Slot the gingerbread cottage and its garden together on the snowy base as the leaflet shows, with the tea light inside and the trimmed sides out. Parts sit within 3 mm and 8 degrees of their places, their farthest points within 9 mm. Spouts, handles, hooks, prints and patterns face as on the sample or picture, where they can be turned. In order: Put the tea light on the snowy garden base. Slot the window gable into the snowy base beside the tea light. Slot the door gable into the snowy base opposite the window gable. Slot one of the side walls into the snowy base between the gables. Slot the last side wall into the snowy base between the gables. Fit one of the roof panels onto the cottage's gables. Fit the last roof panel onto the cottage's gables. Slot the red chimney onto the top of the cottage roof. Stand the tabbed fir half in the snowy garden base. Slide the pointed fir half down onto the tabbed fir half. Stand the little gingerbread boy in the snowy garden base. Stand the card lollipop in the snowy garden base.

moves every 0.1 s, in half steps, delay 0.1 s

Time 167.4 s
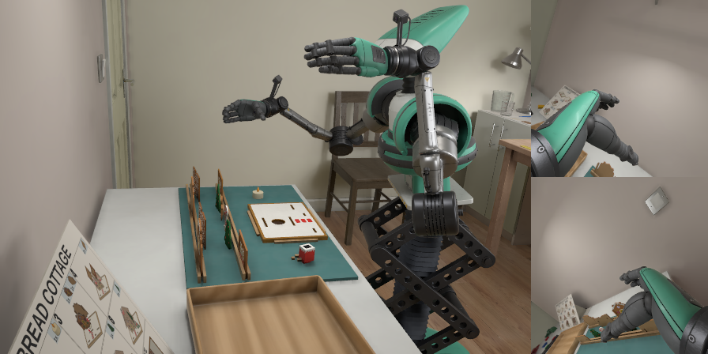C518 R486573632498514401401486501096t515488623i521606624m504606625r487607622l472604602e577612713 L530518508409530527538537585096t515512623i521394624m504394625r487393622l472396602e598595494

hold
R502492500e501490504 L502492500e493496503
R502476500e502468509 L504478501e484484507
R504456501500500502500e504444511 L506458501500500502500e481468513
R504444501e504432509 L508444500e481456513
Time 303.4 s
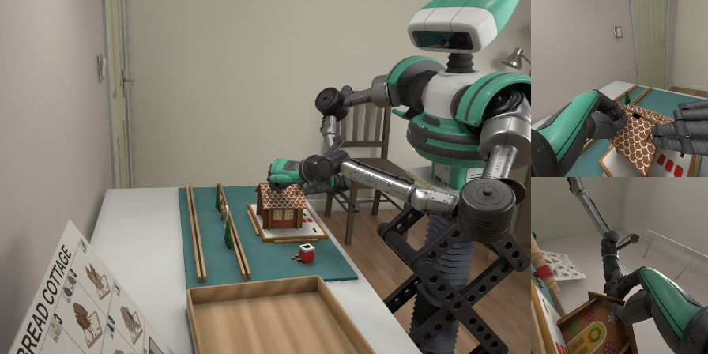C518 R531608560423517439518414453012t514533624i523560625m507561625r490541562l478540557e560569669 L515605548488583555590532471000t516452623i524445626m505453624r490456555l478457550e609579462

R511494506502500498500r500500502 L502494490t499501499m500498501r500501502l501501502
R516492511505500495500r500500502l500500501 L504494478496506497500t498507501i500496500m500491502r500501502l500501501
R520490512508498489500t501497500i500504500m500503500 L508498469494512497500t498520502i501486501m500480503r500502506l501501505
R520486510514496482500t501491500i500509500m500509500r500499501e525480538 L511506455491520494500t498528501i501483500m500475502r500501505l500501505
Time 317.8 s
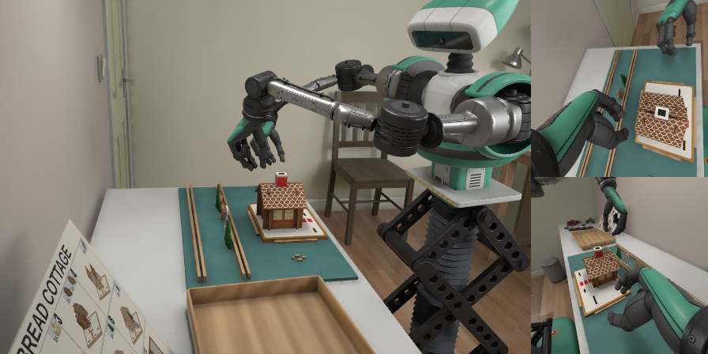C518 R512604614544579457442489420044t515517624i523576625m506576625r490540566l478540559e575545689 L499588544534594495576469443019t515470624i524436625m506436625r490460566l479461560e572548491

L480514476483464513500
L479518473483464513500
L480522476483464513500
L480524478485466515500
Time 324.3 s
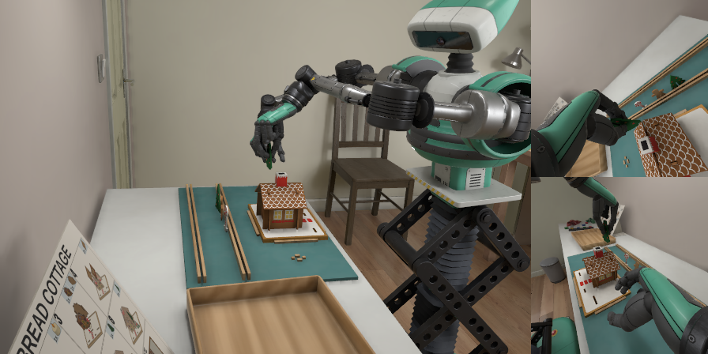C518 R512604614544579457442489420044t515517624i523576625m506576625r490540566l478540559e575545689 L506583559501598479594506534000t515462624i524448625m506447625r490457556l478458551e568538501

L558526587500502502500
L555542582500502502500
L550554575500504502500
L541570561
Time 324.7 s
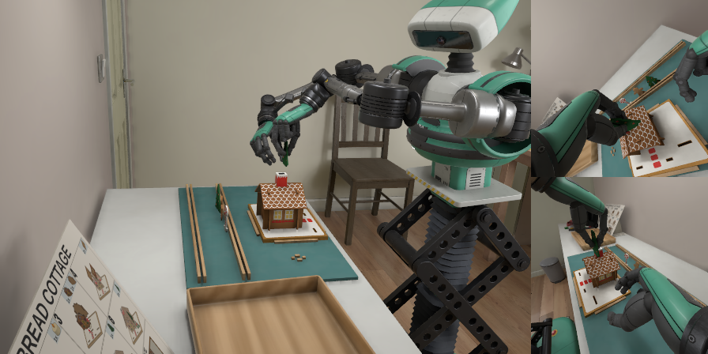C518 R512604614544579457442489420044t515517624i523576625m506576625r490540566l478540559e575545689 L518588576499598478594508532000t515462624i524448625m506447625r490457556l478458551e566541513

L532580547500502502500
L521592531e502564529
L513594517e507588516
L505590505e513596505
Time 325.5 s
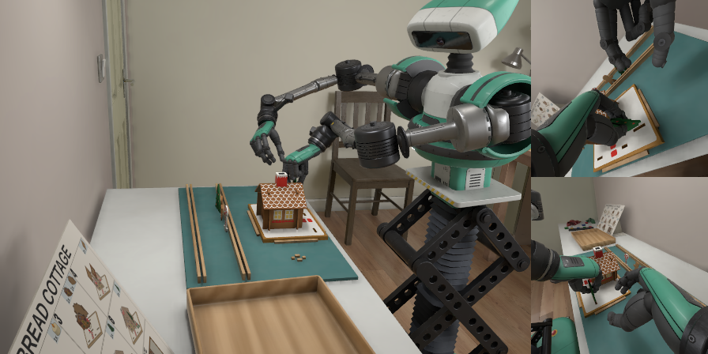C518 R512604614544579457442489420044t515517624i523576625m506576625r490540566l478540559e576545689 L525618587498597477595509530000t515462623i524448625m506447625r490457556l478458551e569567523

Le502506498
hold
hold
hold
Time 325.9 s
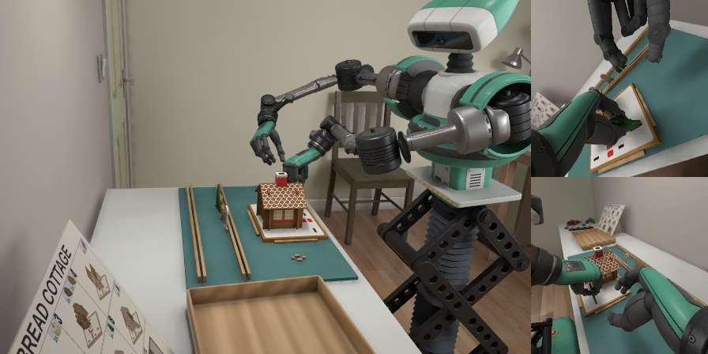C518 R512604614544579457442489420044t515517624i523576625m506576625r490540566l478540559e575545689 L525621587497597477595509530000t515462623i524448625m506447625r490457556l478458551e570569523

L500502500502502500500
L500506500502504502500
L498510498502504502500
L498512498e505516493
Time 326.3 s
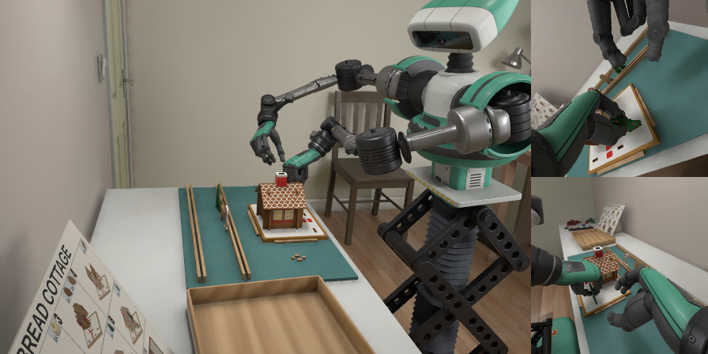C518 R512604614544579457442489420044t515517624i523576625m506576625r490540566l478540559e575545689 L525622587497598478595510529000t515462623i524448625m506447625r490457556l478458551e570569522

L500512500502502500500e509524496
L502512500e508524500
L500510500
L500512500
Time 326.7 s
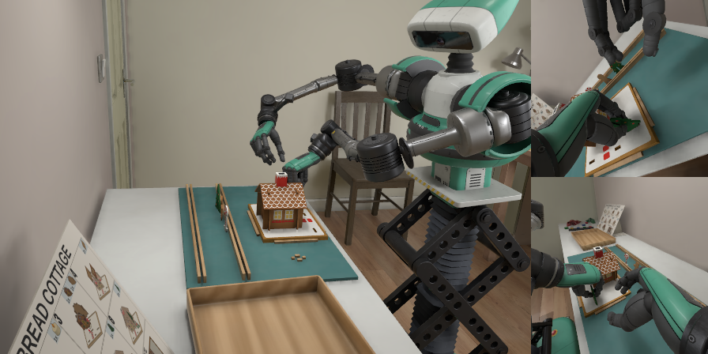C518 R512604614544579457442489420044t515517624i523576625m506576625r490540566l478540559e575545689 L525625587496598479596510527000t515462623i524449625m506447625r490457556l478458551e571573521

hold
hold
hold
L502506498t502489497i498506498m500505498
L500508498t503480493i497510496m499509496r500500501l500500501
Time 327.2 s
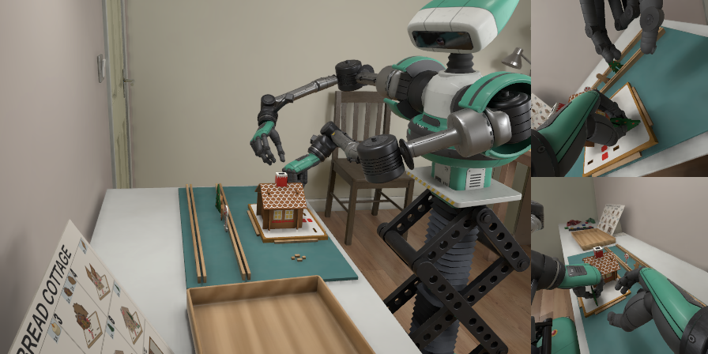C518 R512604614544579457442489420044t515517624i523576625m506576625r490540566l478540559e575545689 L525625587496598479596510527000t515463623i524449625m506447625r490457556l478458551e571573521

L500510498t504473488i496514494m499512493
L500510498
L500510498i498515493m499512493r500500499l500500499
hold
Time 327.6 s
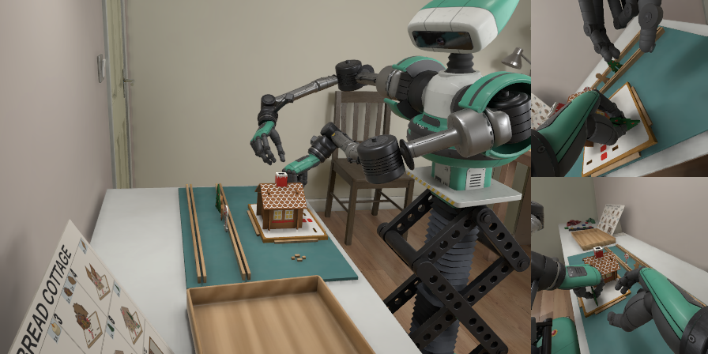C518 R513604614544579457442489420044t515517624i523576625m506576625r490540566l478540559e576545689 L525626587495598479596510527000t515461623i520449625m506448624r490457557l478458552e572574521

hold
hold
hold
L502504500t502485495i496506498m501505498
L502500500500500500500t501500500i501500500m501500500
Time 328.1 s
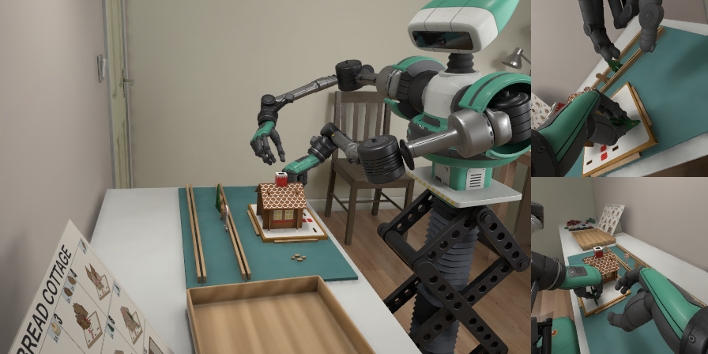C518 R513604614544579457442489420044t515517624i523576625m506576625r490540566l478540559e575545689 L524626587495598479596510527000t515463624i527451625m503449623r490457556l478458551e572574521

Lt500501500i501499500m500499500
L500500500t500502499i501499499m499499499
Li500498499m499498499
Lt500502500i500497500m499497500
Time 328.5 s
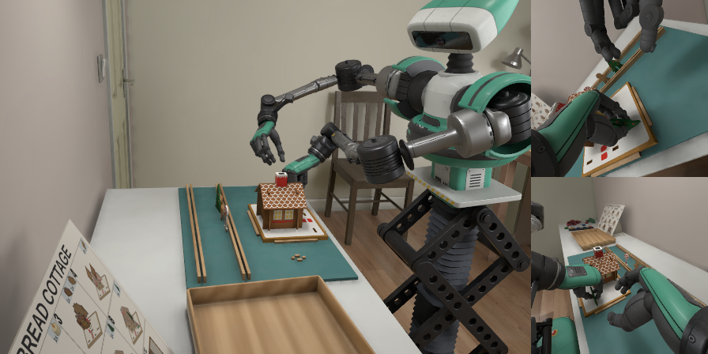C518 R512604614544579457442489420044t515517624i523576625m506576625r490540566l478540559e575545689 L525626587495598479596510528002t515465624i528449625m503447624r490457556l478458551e571574521

Lt500503500i501497500m500497500
Lm500499500
Lt500500501i499494500m501498501r500500503l501501504
Lm502497502r500501504l500501503
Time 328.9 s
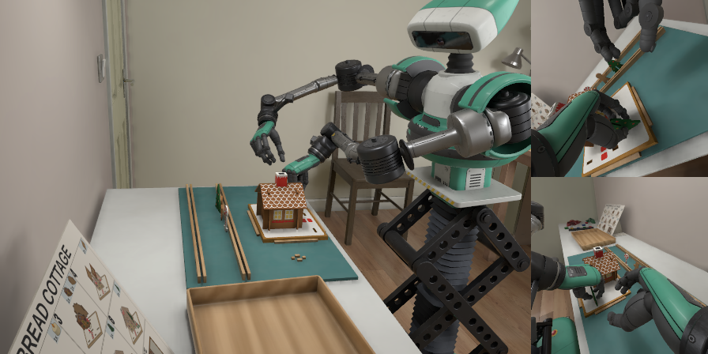C518 R512604614544579457442489420044t515517624i523576625m506576625r490540566l478540559e576545689 L525626587495598479596510527008t515468623i528446624m503444623r490457556l478458551e571574521

Li497495501m502496502r500502507l501502506
Rt500499500i500502500 Lm502497501r500501504l500500503
Rt500493501i499509502m499491497 Li497499501r500499503l500499503
Rt500483501i496520501m499475480 Lr500500502l500500502
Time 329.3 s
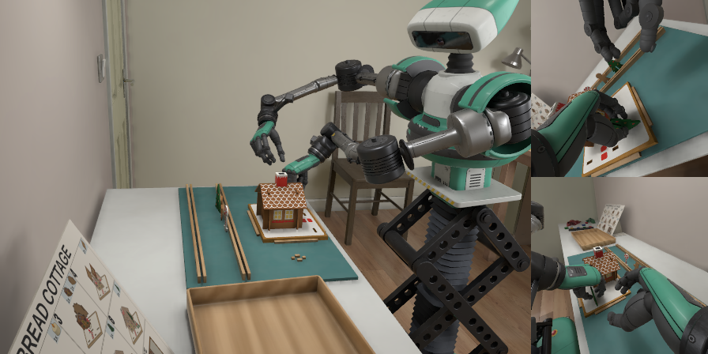C518 R512604614544579457442489420044t515517624i523576625m506576625r490540566l478540559e576545689 L525626587495598479596510527012t515467625i526440625m505440625r490459562l478460556e571574521

Rt500476499i495524499m500469460 Li499500500
Rt500478498i494519497m501481461
Ri495510497m501492475 Lr500501502l501500501
Rm501499488 Ll501500501
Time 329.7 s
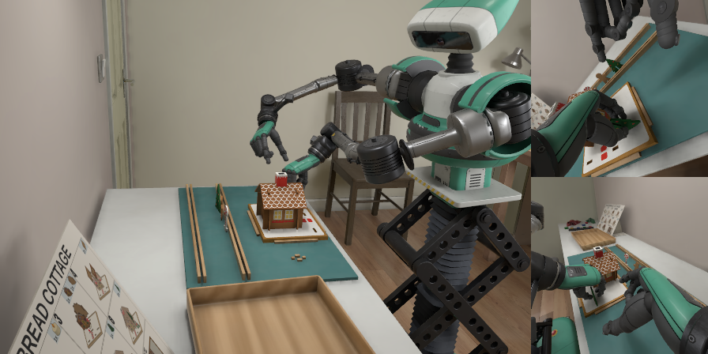C518 R512604614544579457442489420065t515493624i518602625m506545588r490540566l478540559e576545689 L525626587495598479596510527012t515467625i524440625m506440626r490459564l478460558e571574521

Rm500499494
Rm500500496 Ll500501501
hold
hold
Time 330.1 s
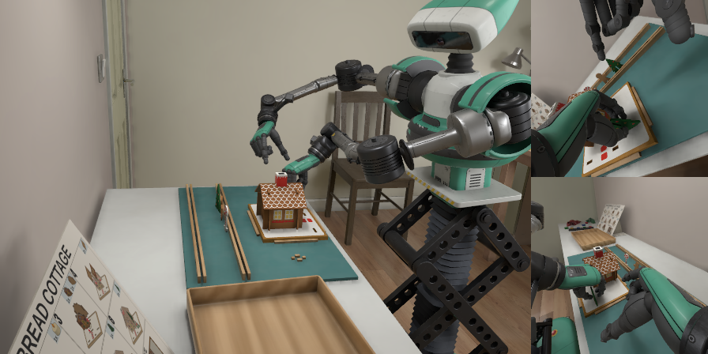C518 R512604614544579457442489420071t515488623i515605623m506543575r490540566l478540559e576545689 L525626587495598479596510527012t515467625i524440625m506440626r490460566l478461560e571574521

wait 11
R496500497499498504500t500509501i500489502 L502494502
R493502493500496508500t500514501i500483502 L502484502
R486504487499492516500t500515501i500484501 L499468506
R479504482500488522500t500513500i500488500 L498454508t500502500i500498500m501497500
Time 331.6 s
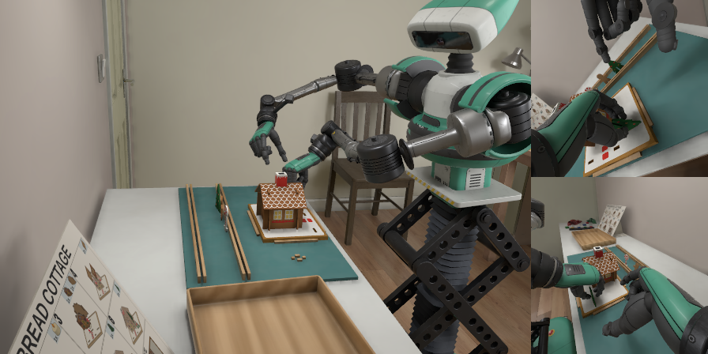C518 R511604613542581458443487419054t515499624i515592625m506543575r490540566l478540559e575545688 L525624587495598479596510528012t515467625i524440625m506440626r490460566l478461560e571573521

R472504476498484530500t500513500i500488500 L501440506502502498500t500508500i500492500m501492500
R469506473499482535500t500508500i500494500 L506434499504504499500t500513500i500487500m500487500e489470486
R469506471499482536500t500507500i500494500m500500499r500500499e479520484 L515438485509510496500t500512500i500488500m500489500e488458459
R469506471499480535500t500501500i500498500r499500500e479522482 L526446470512516492500m500493500e491462433
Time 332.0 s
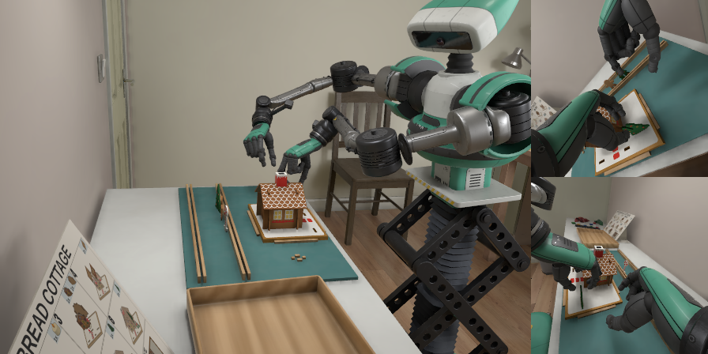C518 R506606609531587461455477414035t515512624i515580625m506543575r490540566l478540559e571546685 L525614588496598481596509526027t515474625i524432625m507432626r490460566l478461560e570569521

R469506471501480535500t500503500i500497500 L536460452516522489500e504482407
R467506469503480535500t500503500r500500501 L542472443521526488500e520502390
R467504469505480536500t500506499i500493499r500501500e478516477 L541478437525528489500e534510380
R467506471505478536500t501514498i502484497m500500497r500500497l501500498 L537482434525530489500e546512379
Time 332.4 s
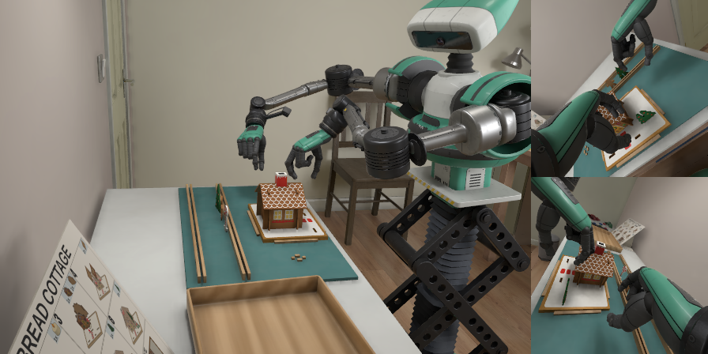C518 R498607603512593466477469408029t515516624i515577625m506543574r490540566l478540559e566549681 L532605579500600494599500511041t515481625i524425625m507425626r490460566l478461560e570565504

R469510471508478534500t500502500i500498500m500500501r500501500l501499500 L532486433524530490500e560520383
R467506471510478534500t500497501i500506501r500500501 L523486433526530493500e573522388
R469508471510478533500 L516490430526530493500
R469506471512478533500l500500501 L508492428528530493500
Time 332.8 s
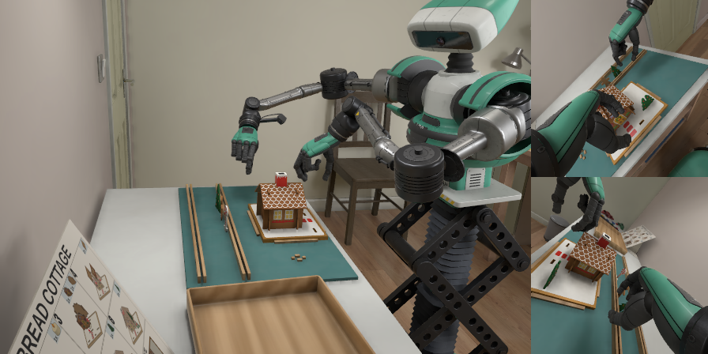C518 R492609598497596471496471404022t515521624i516572625m506543574r490540566l479539559e561551676 L538602569506599509600495492041t515481625i524425625m507425626r490460566l479461560e581568481

R469508471512478531500 L502492427527530495500
R467508471514478531500 L498494428527528497500
R469508471516478532500 L490496425529528498500
R469508471516480532500 L482498423529528500500
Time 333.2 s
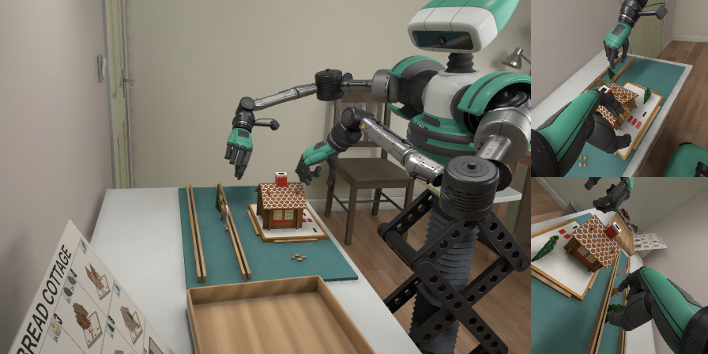C518 R484611592480595477517481403027t515518625i516576625m506543575r490540566l479539560e556552669 L540601555513596525595495470041t515481625i524425625m507425626r490460566l479461560e599569463

R470506474515482527500 L475500422530528502500
R476506477514484523500 L470502423530526502500
R483504484511488516500 L463504419530526504500
R490504490506492511500 L457504418530526504500
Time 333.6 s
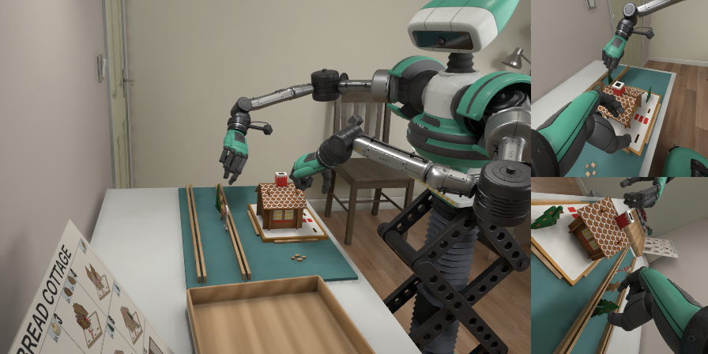C518 R478612587464592484532496405027t515518625i516576625m506543575r490540566l479539560e552552663 L536601540519589541588503453041t515481625i524425625m507425626r490460566l479461560e612568455

R494502497503496505500 L451506419531526506500
R498500500 L448508421531524508500
L449508427529522508500
L453508436525518507500e453518532
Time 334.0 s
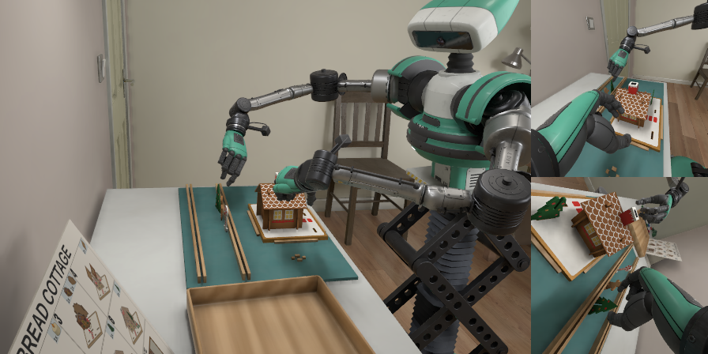C518 R476612586460591485536501407027t515518625i516576625m506543575r490540566l479539560e551552661 L525602522525579557577519439041t515481625i524425625m507425626r490460566l479461560e612573457

L464506454517514505500
L477504471509508504500
L490502488504504501500
L497500495
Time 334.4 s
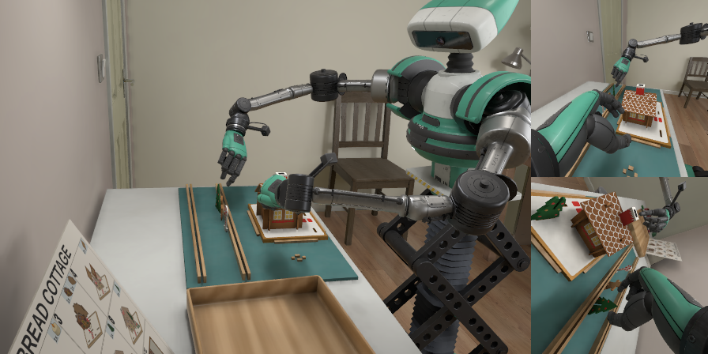C518 R476612586461591485536500407027t515518625i516576625m506543575r490540566l479539560e551551661 L519603514528572563571529436041t515481625i524425625m507425626r490460566l479461560e604576463

L500500500500500500500
hold
hold
R496506499
R494514499
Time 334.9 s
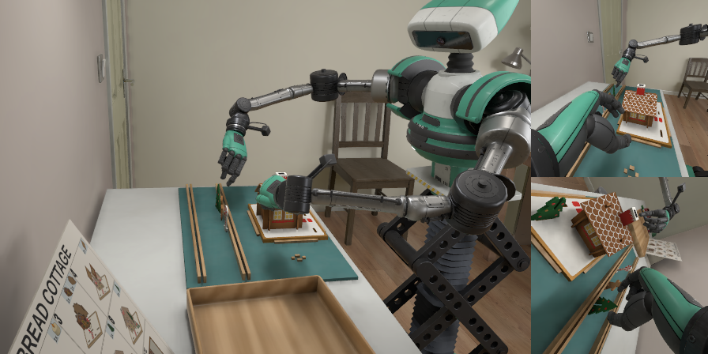C518 R476612586461591485536500407027t515518625i516576625m506543575r490540566l479539560e551552661 L519603513528572563571529435041t515481625i524425625m507425626r490460566l479461560e603576463

R489528496e495508485
R483536495
R481542492500500502500
R481540492t500504500i500498500
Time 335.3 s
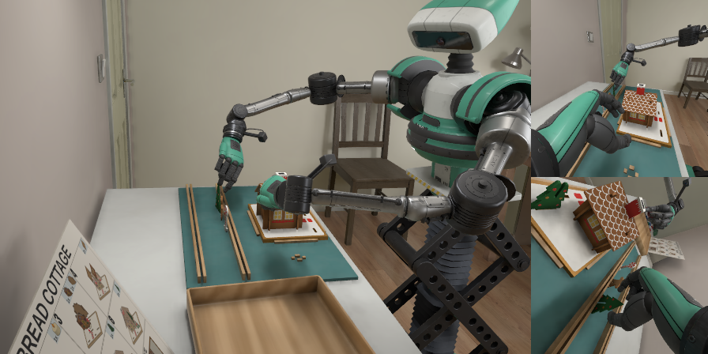C518 R473618585461591485536500407027t515518625i516576625m506543575r490540566l479539560e549553658 L519603513528572563571529436041t515481625i524425625m507425626r490460566l479461560e603576463

R487532493t500506500i500496500
R491522496t500506500
Rt500505500i500496500
Rt500505500i500496500
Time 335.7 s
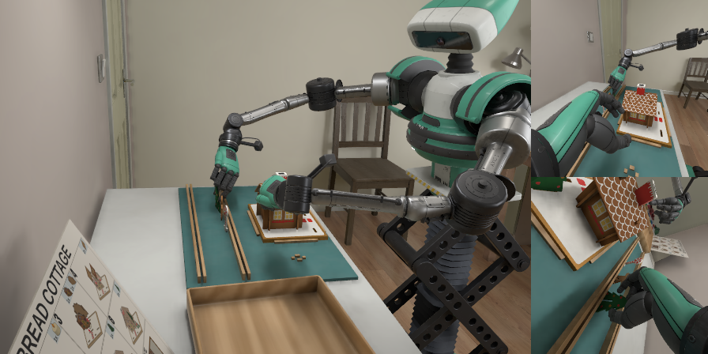C518 R471624584460591485536500407019t515524625i516572625m506543575r490540566l479539560e548558653 L519603513528572563571529436041t515481625i524425625m507425626r490460566l479461560e603576463

Ri499496500
Rt499504500i499496500
Rt500505500i500496500
Ri500495500
